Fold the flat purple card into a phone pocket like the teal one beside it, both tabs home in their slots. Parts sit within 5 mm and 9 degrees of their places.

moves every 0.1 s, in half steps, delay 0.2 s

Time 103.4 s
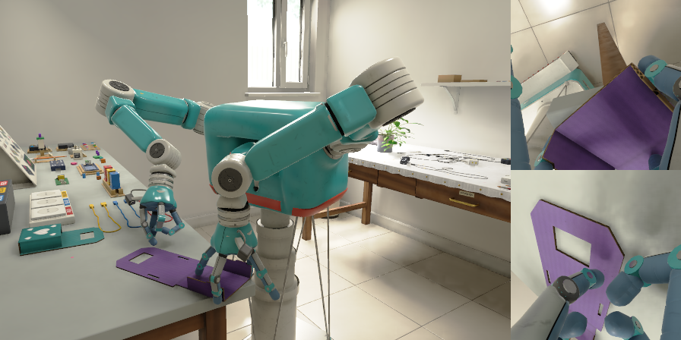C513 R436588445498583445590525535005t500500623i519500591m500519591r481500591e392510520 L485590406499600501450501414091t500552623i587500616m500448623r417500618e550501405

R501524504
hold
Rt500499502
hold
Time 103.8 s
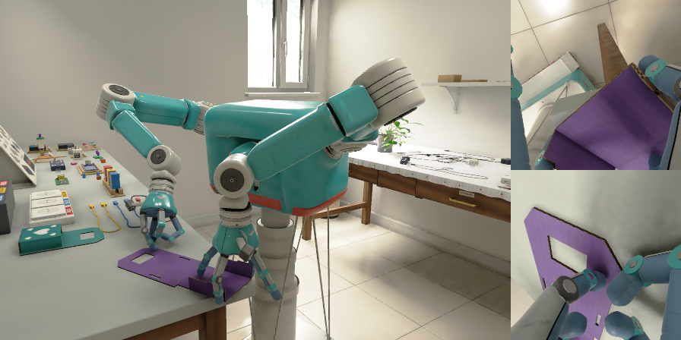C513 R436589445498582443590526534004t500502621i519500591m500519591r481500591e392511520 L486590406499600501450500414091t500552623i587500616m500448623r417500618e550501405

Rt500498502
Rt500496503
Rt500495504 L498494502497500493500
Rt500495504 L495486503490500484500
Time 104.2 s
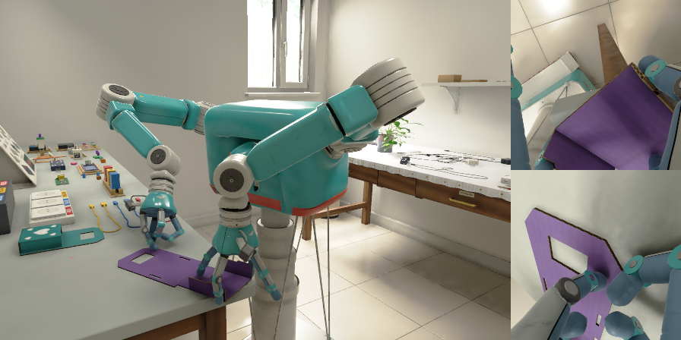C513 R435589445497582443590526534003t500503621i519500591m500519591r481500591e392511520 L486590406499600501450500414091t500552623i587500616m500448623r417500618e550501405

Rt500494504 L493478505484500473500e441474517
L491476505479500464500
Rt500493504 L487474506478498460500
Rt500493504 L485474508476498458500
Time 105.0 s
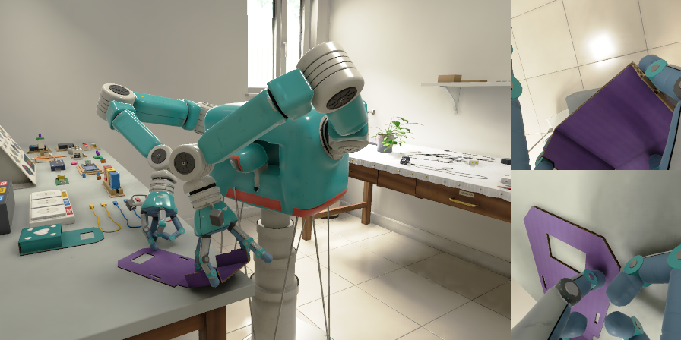C513 R436589445498582443590526534004t500501623i519500591m500519591r481500591e392511520 L483581408539589476450499414091t500553623i587500616m500448623r417500618e521495415

L482488509483498469500
L480488509482500471500
Rt500492504 L474486512487500478500
L462480520
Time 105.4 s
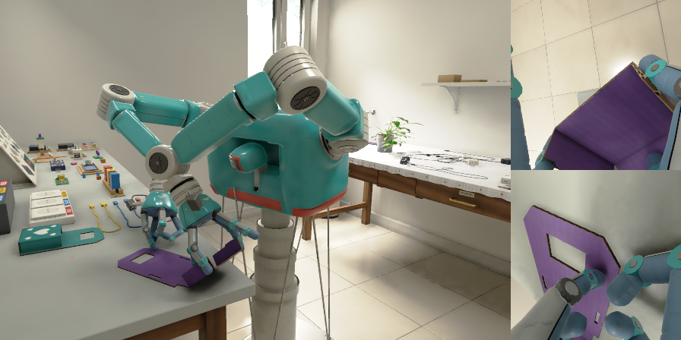C513 R436589445498582443590526534005t500501623i519500591m500519591r481500591e392511520 L480577410557576467450500413091t500553623i587500616m500448623r419500619e508497422

L456478523497500495500
L458484524
Rt500491504 L462490520
L465496519
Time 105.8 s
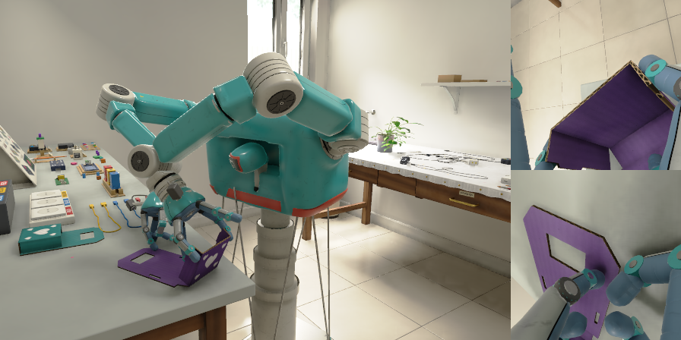C513 R436589445498582443590526534005t500501623i519500591m500519591r481500591e392511520 L473573413562570464450499414091t500553623i587500616m500448623r417500618e502498427

L467498517
L467500517
Rt500492505 L476500512
Rt500493505
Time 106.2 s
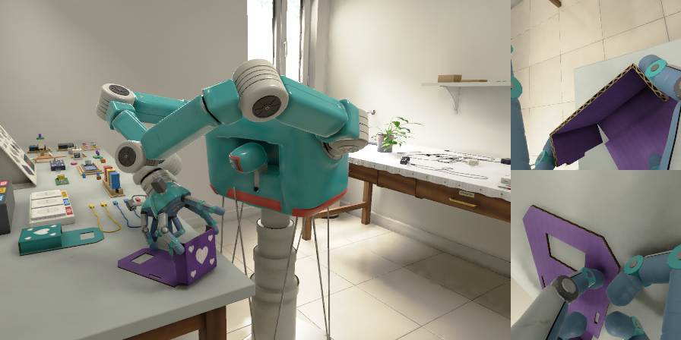C513 R436589445498582443590526534006t500500622i519500591m500519591r481500591e392511520 L465572418562569463450499414091t500553623i587500616m500448623r417500618e495502432

hold
Rt500492505
Rt500491505
L491498503505500505500t500497500i501500499m500503500
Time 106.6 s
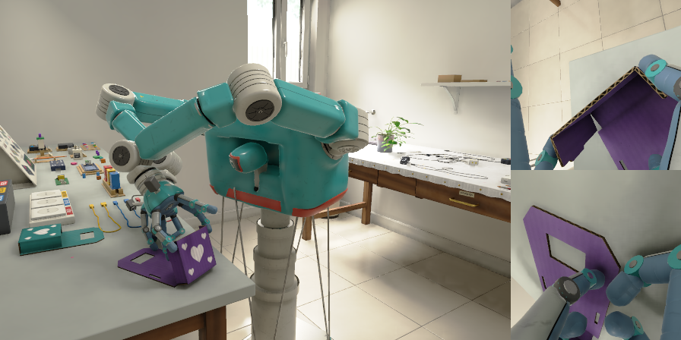C513 R436589445498582443590526534005t500501623i519500591m500519591r481500591e392511520 L463572420562569463450499414091t500553623i587500616m500448623r417500618e494502433

Rt500490505 L478498511512500516500t500501500i501500500m500501500
L472502514516500527500t500502500m500498500
L472506514517500531500t500502500i501500499m500497500
L472510514521500536500m500498500
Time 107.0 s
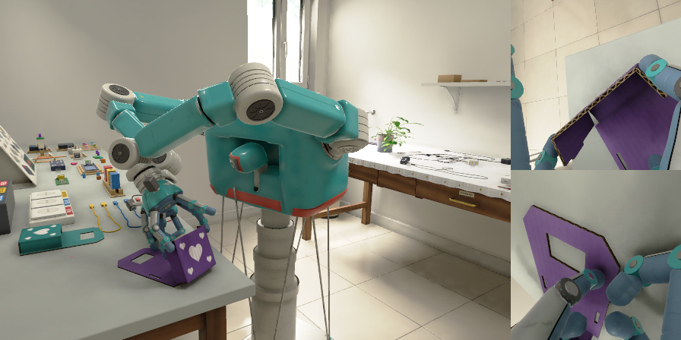C513 R436589445498582443590526534005t500501623i519500591m500519591r481500591e392511520 L461573421558574466450500414092t500553623i586500617m500448623r417500618e495502433

Rt500490505 L474514514522500538500
L478520513522500540500m500501500e542490464
L480528509524500540500
L485530506526500542500m500502500
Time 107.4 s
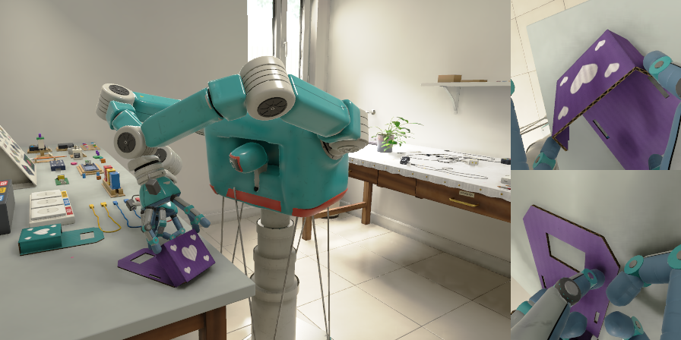C513 R436589445498582443590526534005t500501623i519500591m500519591r481500591e392511520 L454576425533592480450500414100t500557623i587500616m500444623r417500618e504499425

Rt500490505 L493530503526500542500t500497500
L498524502519500533500m500503500
Rt500489505 L498518500510500516500
L498512500t500495501
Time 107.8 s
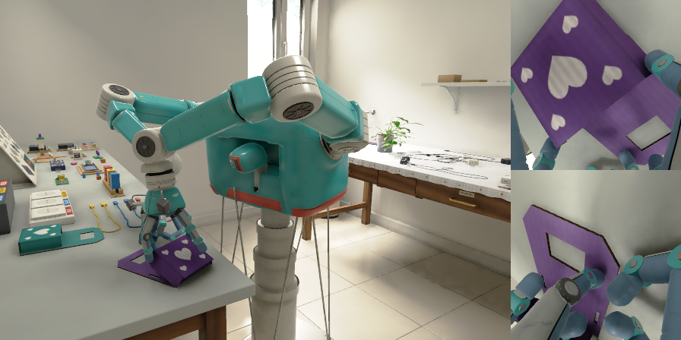C513 R436589445498582443590526534005t500500623i519500591m500519591r481500591e392511520 L450582427503600498450500413101t500558623i587500616m500444623r417500618e516501415

Lm500503501
hold
Lt500494501m500504501
Lt500496501i508500494r487500491
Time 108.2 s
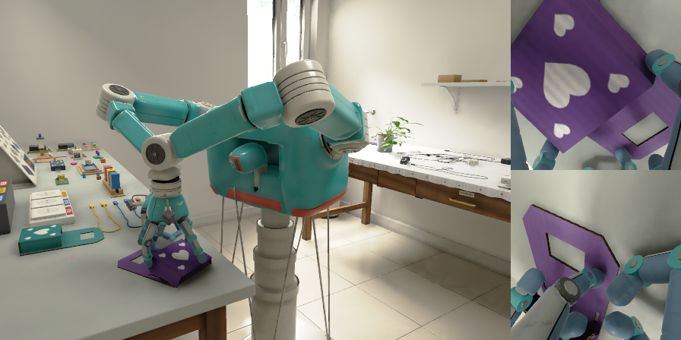C513 R436589445498582443590526534006t500500623i519500591m500519591r481500591e392511520 L450584427499600500450500414100t500558623i587500616m500444623r417500618e517502414

L500504498t500493501i507500494m500509501r488500492
L496506499t500489500i502500498m500515500r495500496
L494508501502500500500t500485500i497500503m500520499r504500503
L494508501t500485500i495500504
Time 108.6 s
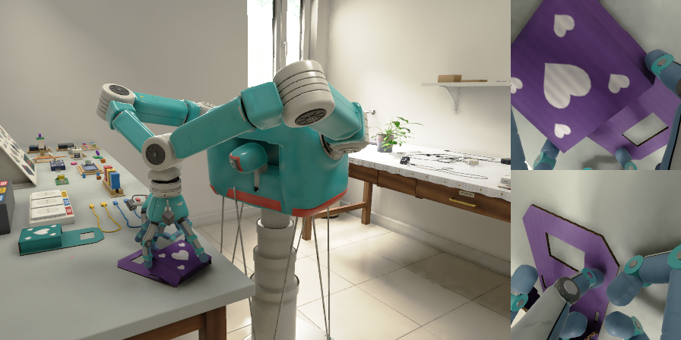C513 R436589445498582443590526534006t500500623i519500591m500519591r481500591e392511520 L449584427499600500450500414098t500557623i592500612m500445623r407500611e516502414

L496506501t500485500i495500504m500519499r506500504
L496508501i494500504m500519499r506500504
L498510500i494500504r506500504
L498512500i494500504r506500503
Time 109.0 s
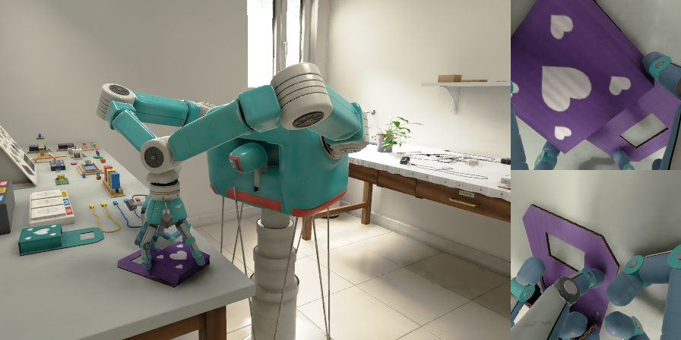C513 R436589445498582443590526534006t500500623i519500591m500519591r481500591e392511520 L449585428499600501450500414095t500556623i588500615m500447623r413500616e515503414

L498512500i494500503r506500503
Rt500490504 L498512500
Li495500503r505500502
L500512498
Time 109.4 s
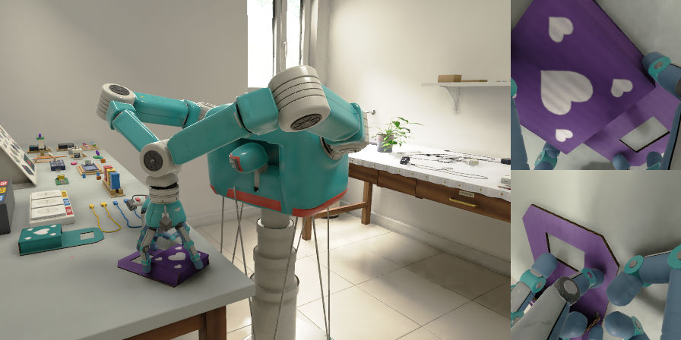C513 R436589445498582443590526534006t500500623i519500591m500519591r481500591e392511520 L448587428499600500450500414094t500556623i585500617m500448623r421500620e514504415

hold
R496524501
hold
Rt500492505
hold
L498512500
Rt500493504 L498510500
L498510502
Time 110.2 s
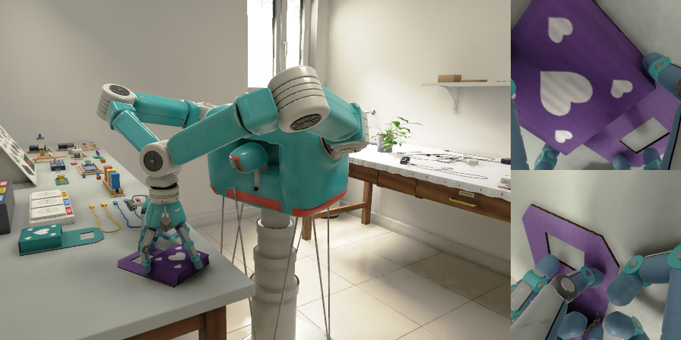C513 R436589445498582443590526534006t500500623i519500591m500519591r481500591e392511520 L448587428499600500450500414094t500555623i586500617m500447623r424500621e514504415

Rt500493504 L496510501
L493510503
hold
L491510505502500500500
Rt500493504
Rt500494504 L491512505
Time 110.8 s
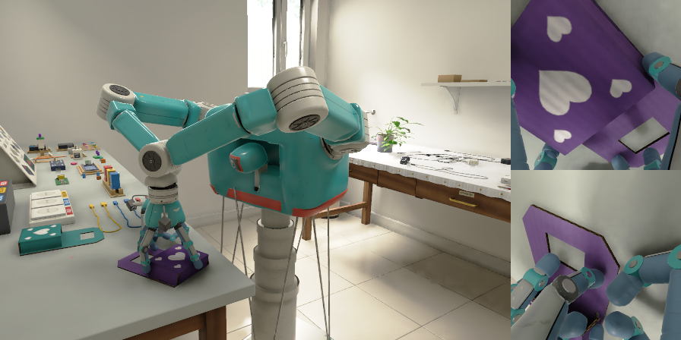C513 R436589445498582443590526534006t500500623i519500591m500519591r481500591e392511520 L448587428499600500450500414094t500555623i586500616m500448623r424500621e513504415

Lt500485500m500519499
Lt500485499i494500504m500518498
Li494500504
hold
Lt500486499i494500504
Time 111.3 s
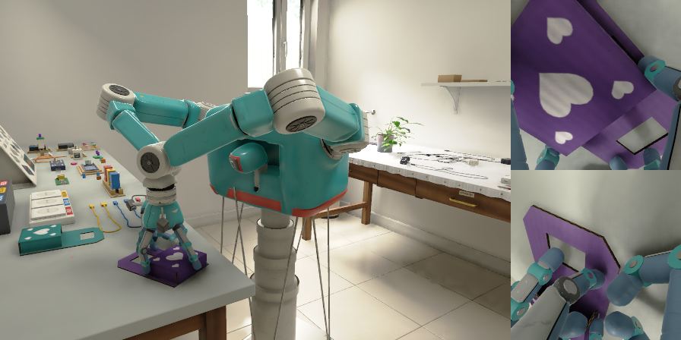C513 R436589445498582443590526534005t500501623i519500591m500519591r481500591e392511520 L447588429500600500450500414086t500551623i588500615m500451623r424500621e512505416

Rt500492505 L496504501
Lt500493500i497500502m500509500
Lt500500501i499500500m500501500
Lt500501500i499500500m500499500
Lt500502500i499500501m500497500
Lt500503500i499500501m500496500
Rt500491504 Lt500503500i499500501m500496500r499500499
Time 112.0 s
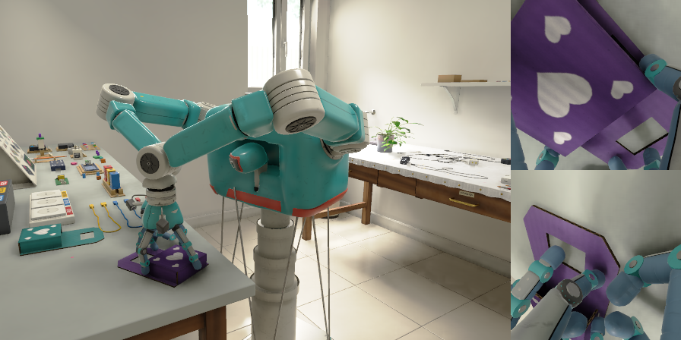C513 R436589445498582443590526534004t500501623i519500591m500519591r481500591e392511520 L447589429500600500450500414090t500553623i589500614m500450623r424500621e512505416

hold
Lt500500499i498500501m500498500
Rt500491504 Lt500499500r499500500
hold
Rt500490504 L498490500i498500502
L498468500
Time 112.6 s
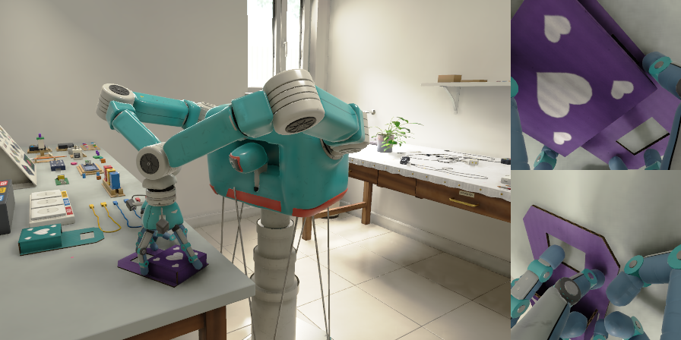C513 R436589445498582443590526534005t500501623i519500591m500519591r481500591e392511520 L447589429500600500450500414096t500556623i591500613m500446623r423500621e512505416

L505456495i497500502
Rt500491505 L521462485i501500499m500499500r495500497
Rt500492505 L523476485i503500497r490500494
L513490492r489500493
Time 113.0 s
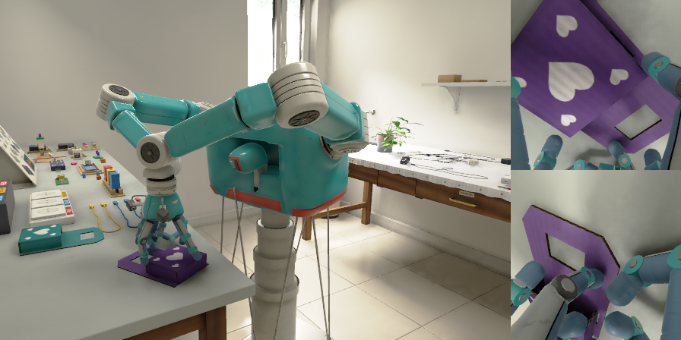C513 R436589445498582443590526534006t500500622i519500591m500519591r481500591e392511520 L448582428499600501450500414096t500555623i587500616m500446623r423500621e514502415

Rt500493505 Lr487500492
Rt500492505 Li510500492r490500494
Lt500491500m500509500r491500494
Rt500491505 Lt500488500i508500493m500512500
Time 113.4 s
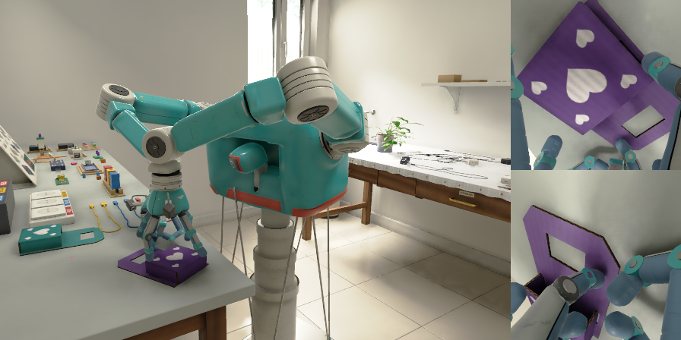C513 R436589445498582443590526534005t500501623i519500591m500519591r481500591e392511520 L450580427499600501450500414096t500555623i588500615m500445623r408500612e518500414

Lt500489500m500512500
Lt500493500m500505500
Lm500504500
Lt500507500m500503500
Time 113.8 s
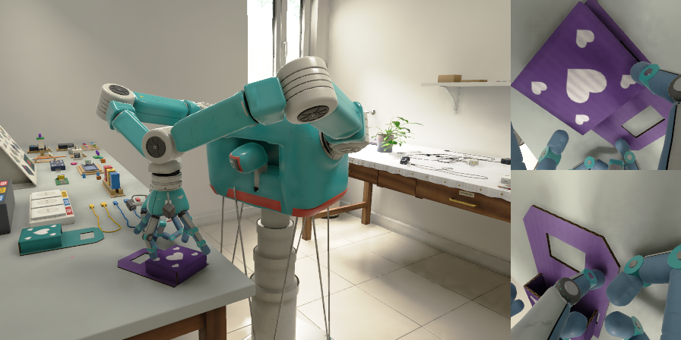C513 R436589445498582443590526534005t500501623i519500591m500519591r481500591e392511520 L450580427499600501450500414074t500544623i596500609m500456623r404500609e518500414

Rt500490505 Lt500499500i498500502m500511499r501500501
Lt500497500i500500501m500503500r501500500
Lt500489499i498500502m500508499r502500501
Lt500497500i501500499m500496501r500500499
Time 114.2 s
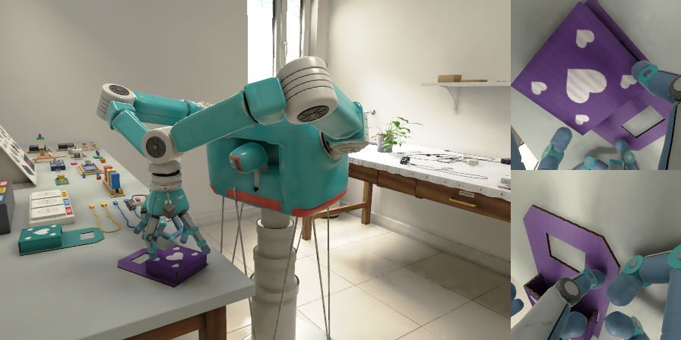C513 R436589445498582443590526534005t500501623i519500591m500519591r481500591e392511520 L450580427499600501450500414067t500544623i596500609m500463623r404500609e518500414

L498504498r498500498
L498512498t500503500m500495500r498500498
L498520498i503500497
L500522500
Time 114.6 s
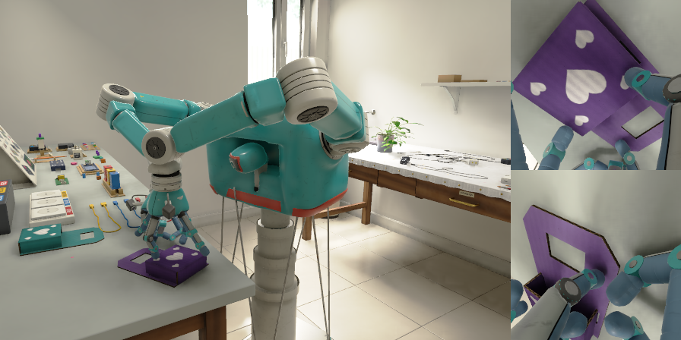C513 R436589445498582443590526534005t500501623i519500591m500519591r481500591e392511520 L450581427499600501450500414066t500540623i594500611m500461624r407500612e518501414

Rt500489504 L500520500r498500498
Li502500498m500499501r498500498
Lm500499502
Rt500492504
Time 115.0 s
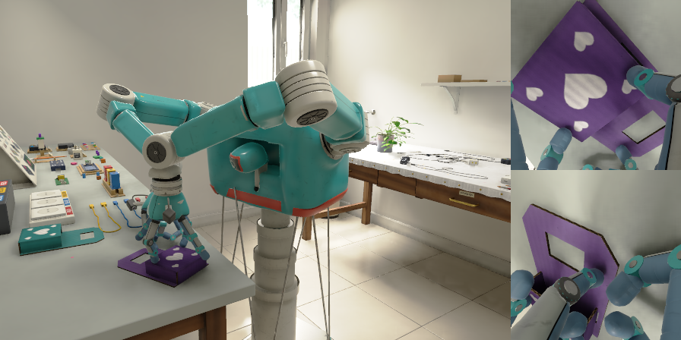C513 R436589445498582443590526534007t500499623i519500591m500519591r481500591e392511520 L450583427499600501450500414068t500541623i594500610m500460622r409500613e517502414

Lr496500497
R496510501 L500504498
R496488501 L500482498m500498503
R496462501e505464507 L501454496t500509501m500488502r497500497
R505436505t500499501 L505430497t500517500m500482500r497500497
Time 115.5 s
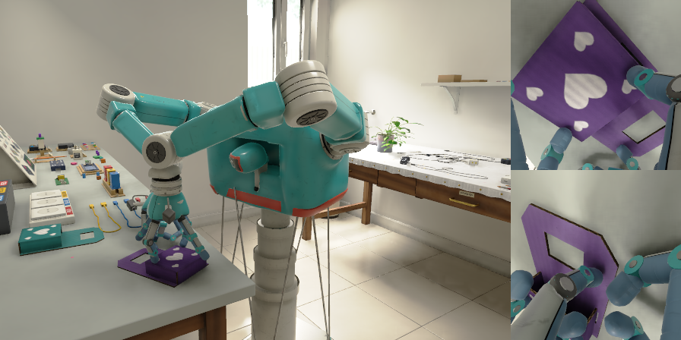C513 R437589445498582443590526534008t500498623i519500591m500519591r481500591e392511520 L450583427499600501450500414068t500541623i594500611m500460622r408500613e517502414

R516426513t500506498 L516424488t500524500m500477499r497500497
R526424518t500508497 L524426473t500522500m500476498r498500498e535462499
R537428524 L531430458
R546436531e519450507 L538436451t500506500m500491499
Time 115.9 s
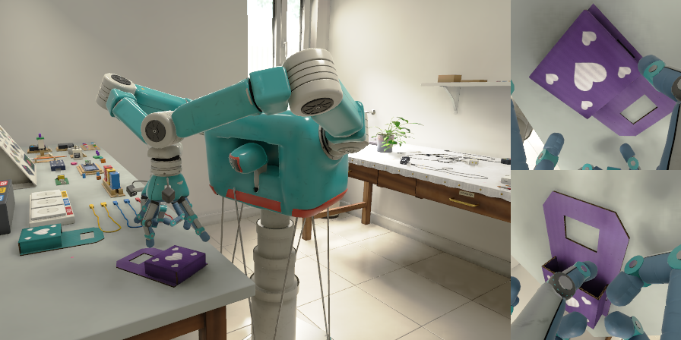C513 R437578446498583444591525534012t500493626i519500591m500519591r481500591e393502522 L451571425499600501450500414099t500556624i594500611m500444624r407500612e521496414

R548446532 L540448454t500505499r498500498
R542460529t500501499 L535462459t500503499r496500496
R529476521502500500500 L523476471
L510488487
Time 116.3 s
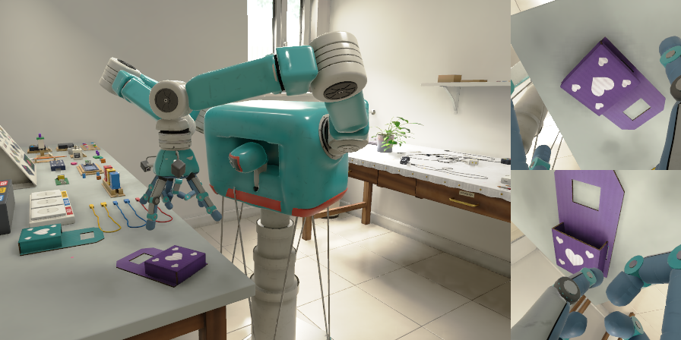C513 R447563453498583444591525534006t500499624i519500591m500519591r481500591e397490524 L460556414499600501450500414126t500572623i594500611m500427623r409500613e533490412

R504496503
hold
hold
L502498500
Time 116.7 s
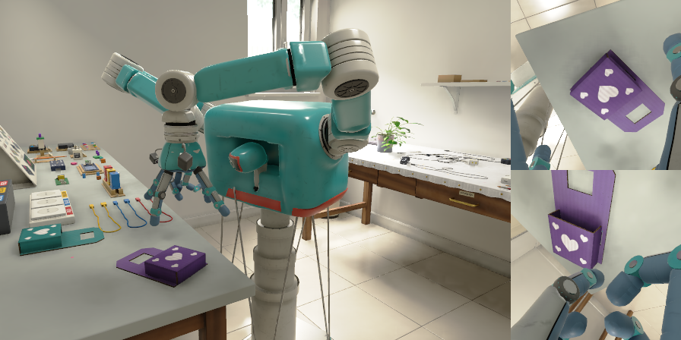C513 R450561455498584445591525534006t500500623i519500591m500519591r481500591e398489524 L461554411499600501450500414126t500573623i594500611m500427623r408500612e534489412

hold
hold
hold
hold
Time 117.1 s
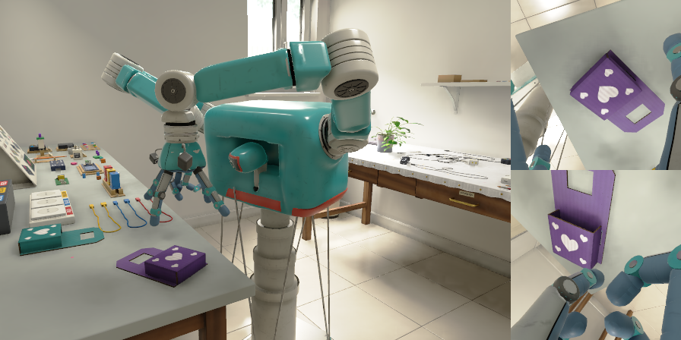C513 R450561455498584445590525534006t500500623i519500591m500519591r481500591e398489524 L462554411499600501450500414126t500573623i594500611m500427623r408500612e534489412

hold
hold
hold
hold
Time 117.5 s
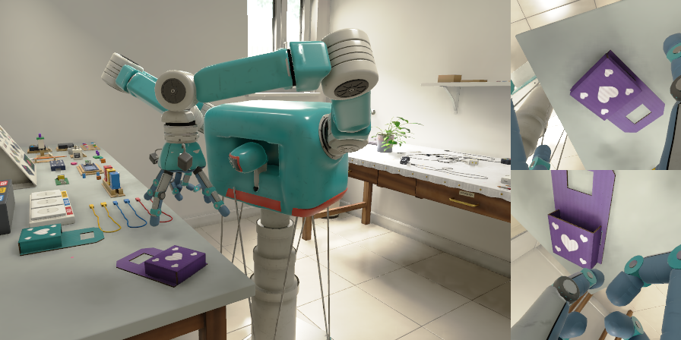C513 R450561455498584445590525534006t500500623i519500591m500519591r481500591e398489524 L462554411499600501450500414126t500573623i594500611m500427623r408500612e534489412

done
